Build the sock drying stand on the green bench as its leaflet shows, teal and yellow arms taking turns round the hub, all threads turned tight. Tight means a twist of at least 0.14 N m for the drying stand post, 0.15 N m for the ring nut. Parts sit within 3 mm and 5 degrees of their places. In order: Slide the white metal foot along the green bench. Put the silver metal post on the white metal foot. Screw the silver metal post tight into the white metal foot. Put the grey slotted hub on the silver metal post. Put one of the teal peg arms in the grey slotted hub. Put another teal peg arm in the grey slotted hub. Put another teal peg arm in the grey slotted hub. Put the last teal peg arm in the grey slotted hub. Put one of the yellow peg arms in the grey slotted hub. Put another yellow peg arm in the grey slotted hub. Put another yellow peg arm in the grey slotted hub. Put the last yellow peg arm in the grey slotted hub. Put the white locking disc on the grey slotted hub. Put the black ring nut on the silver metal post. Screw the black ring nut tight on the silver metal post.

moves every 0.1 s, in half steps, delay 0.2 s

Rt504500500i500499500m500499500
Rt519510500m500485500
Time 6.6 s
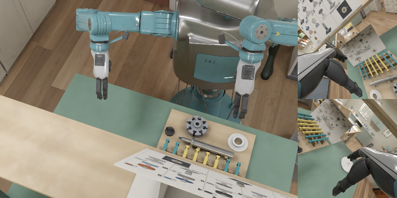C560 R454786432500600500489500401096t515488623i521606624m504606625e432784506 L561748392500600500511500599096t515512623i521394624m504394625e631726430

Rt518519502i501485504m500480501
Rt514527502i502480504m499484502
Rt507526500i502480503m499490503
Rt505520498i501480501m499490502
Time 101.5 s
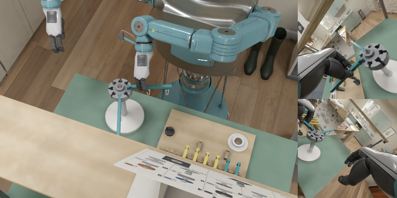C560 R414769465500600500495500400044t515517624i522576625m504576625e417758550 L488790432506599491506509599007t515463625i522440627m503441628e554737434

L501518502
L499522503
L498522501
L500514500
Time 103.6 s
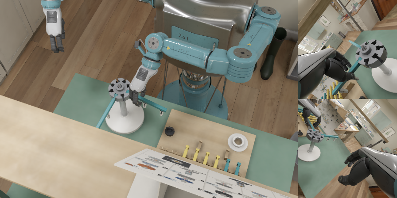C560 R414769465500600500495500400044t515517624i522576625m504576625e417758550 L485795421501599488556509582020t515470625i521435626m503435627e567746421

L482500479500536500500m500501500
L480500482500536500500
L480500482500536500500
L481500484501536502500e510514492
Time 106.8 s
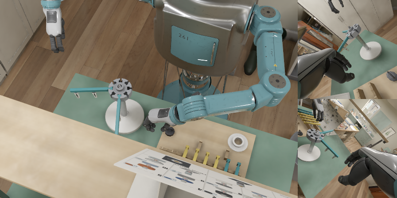C560 R414769465500600500495500400044t515517624i522576625m504576625e417758550 L503801392493600495597506477019t515471625i521437625m504437625e596764409

L590532456499506496500e555520505
L590532456501506497500e549516505
L590532456501506497500
L590532454500504496500
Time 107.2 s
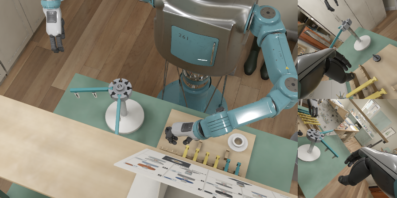C560 R414769465500600500495500400044t515517624i522576625m504576625e417758550 L523808382495600495596504472019t515471625i521437625m504437625e609769409

L590530454500504496500
L588530457499506496500
L588534457499506498500
L579538460499504498500
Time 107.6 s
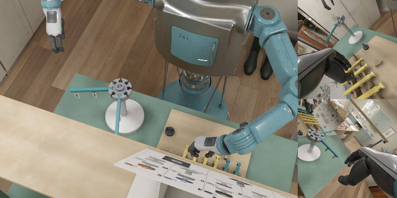C560 R414769465500600500495500400044t515517624i522576625m504576625e417758550 L542814373496600496595502469019t515471625i521437625m504437625e618772411

L567542467500504496500e505508502
L541546478e498508501
L517546489
L503532497
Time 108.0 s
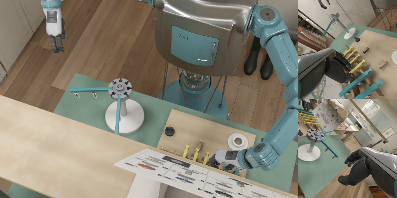C560 R414769465500600500495500400044t515517624i522576625m504576625e417758550 L559822364498600495594501465019t515471625i521437625m504437625e622776412

L499510498
hold
hold
L500508500
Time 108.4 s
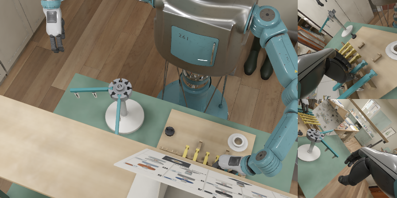C560 R414769465500600500495500400044t515517624i522576625m504576625e417758550 L562829363498600495594500465019t515471625i521437625m504437625e621778412

L500518500498500501500
L500522500
L500516500
L500510500
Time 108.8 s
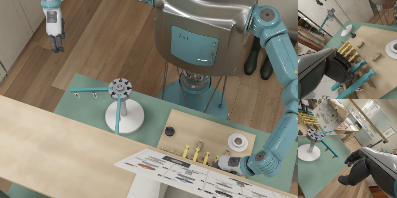C560 R414769465500600500495500400044t515517624i522576625m504576625e417758550 L562832363498600495594500465019t515471625i521437625m504437625e621779412

Lm500499500
hold
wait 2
L500506500500502500500m501498500
hold
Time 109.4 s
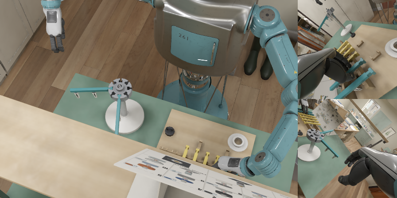C560 R414769465500600500495500400044t515517624i522576625m504576625e417758550 L562833363498600495594500465019t515471625i521437625m504437625e621780413

L501506502502500499500
Lm500498501
hold
hold
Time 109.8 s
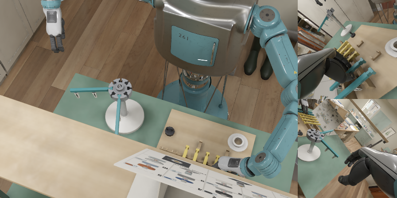C560 R414769465500600500495500400044t515517624i522576625m504576625e417758550 L562833362497600495593501464019t515471625i521437625m505437624e621780413

Lt501493500i500505500m500505500
L500506500m499505500
Lt501493500
Lt500494500i500505500
Lt500490499m500502501
Lt500489498i500505500m500503500
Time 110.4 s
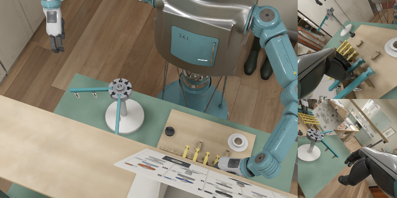C560 R414769465500600500495500400044t515517624i522576625m504576625e417758550 L562834363497600495593501464010t516466625i521441626m504441625e621780412

Lt500485496m500504500
Lt500486496i500507499
Lt499488496
L500502500t498489496m500505499
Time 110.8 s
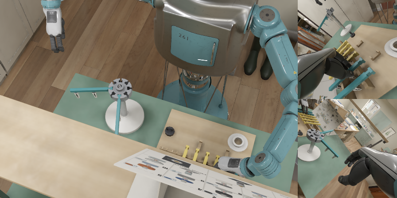C560 R414769465500600500495500400044t515517624i522576625m504576625e417758550 L562833363498600495593500464008t515464626i522441627m503441626e621780412

hold
hold
L502468499
L500434500
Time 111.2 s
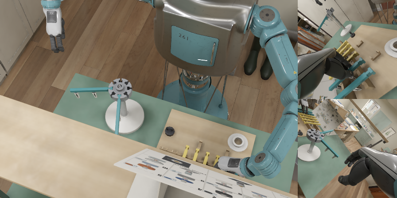C560 R414769466500600500495500400044t515517624i522576625m504576625e417758550 L562833363498600495593501464007t514464625i522442627m503441627e621780412

L497410503500498500500
L490408508500494500500e510456498
L475424520500482500500
L460446536500470500500
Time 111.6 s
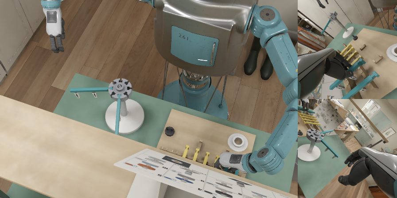C560 R414769465500600500495500400044t515517624i522576625m504576625e417758550 L561819363498600495594500465007t514464625i522442627m502441628e623773412

L451462546498466501500
L450470548499464503500
L447476547499462503500
L449476547501462502500
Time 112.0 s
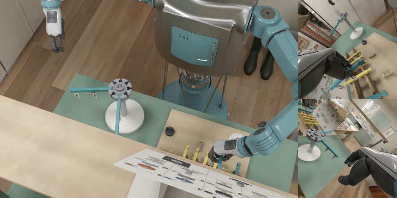C560 R414769465500600500495500400044t515517624i522576625m504576625e417758550 L554809369499600494598500482007t514464625i522442627m502441628e628769414

L447474547501462502500e501472502
L447474547499462503500
L447474547499462503500
L449476547501462502500
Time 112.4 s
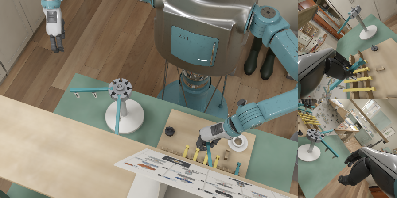C560 R414769465500600500495500400044t515517624i522576625m504576625e417758550 L543803380500600493599500510007t514464625i522442627m502441628e630765415

L448474545501462502500
L449474547498464501500
L449474547498464501500
L447474547501462502500e437458491
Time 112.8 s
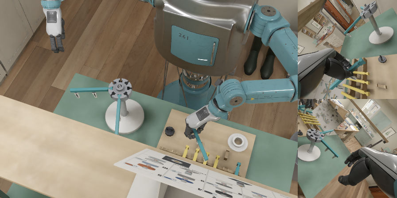C560 R414769465500600500495500400044t515517624i522576625m504576625e417758550 L531797391501600492591502540007t514464625i522442627m502441628e622758413

L447474547501462502500e430456494
L449474547498462501500
L449474547498462501500
L446474545498462501500
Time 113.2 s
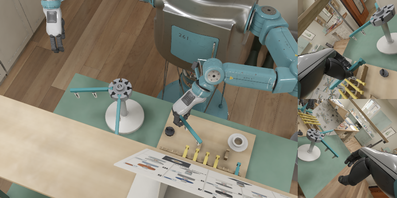C560 R414769465500600500495500400044t515517624i522576625m504576625e417758550 L520792401503600492577503564007t514464625i522442627m502441628e608750411

L447476547498462501500
L449474547498462501500
L449474547501462502500
L447474547499464503500e409466538
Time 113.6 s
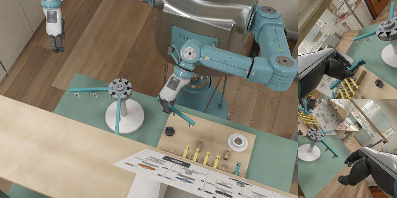C560 R414769465500600500495500400044t515517624i522576625m504576625e417758550 L510787410505600492559504581007t514464625i522442627m502441628e593744413

L447476547498464501500e408470545
L449476547498462501500e412462556
L448474545498462501500e418458567
L450478544498464501500e424462573
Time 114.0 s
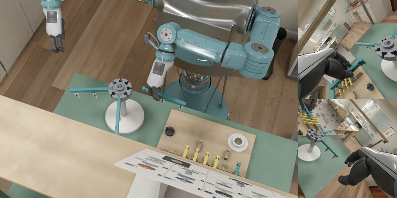C560 R414769465500600500495500400044t515517624i522576625m504576625e417758550 L499781420506600493535505594007t514464625i522442627m502441628e574737421

L458500537498472501500e439488554
L471524526498480501500e452510533
L486546514500490500500e472520510
L495550504
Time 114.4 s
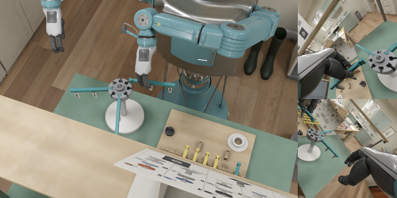C560 R414769466500600500495500400044t515517624i522576625m504576625e417758550 L488779430507599493508506600007t514464625i522442627m502441628e555732436

L500534500
hold
hold
hold
